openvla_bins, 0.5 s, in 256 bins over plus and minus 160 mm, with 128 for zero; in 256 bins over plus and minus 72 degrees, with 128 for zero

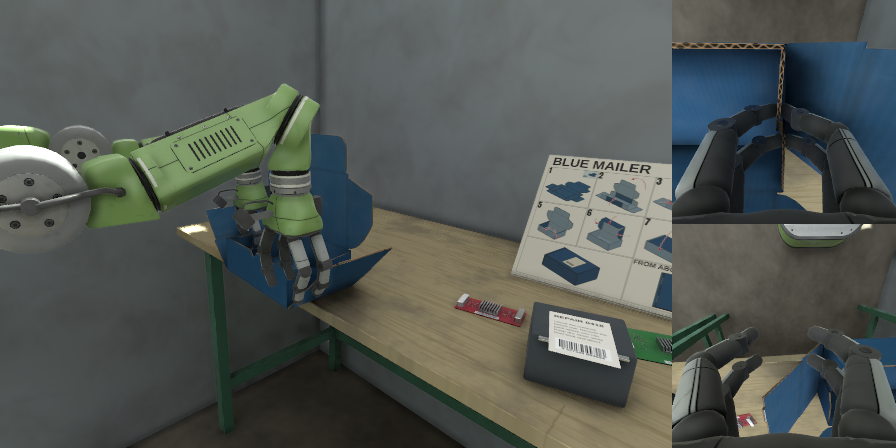R -67 94 630, 0 95 32, -65 -24 72, 54, tips 18 -36 146, 18 35 146, -18 36 146, -18 -35 147. L -191 45 964, 6 94 34, -64 -23 73, 0, tips 19 1 142, 18 -13 144, -18 -7 138, -18 7 138. Base. Camera 1165, 1 -96 -28

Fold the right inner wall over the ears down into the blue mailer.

204 142 90 133 130 122 111 128 128 128 128 128 128 128 128 128 128 128 128 128 128 128 128 128 128 0 128 128 128 128 128 128 128 128 128 128 128 128 128 128 128
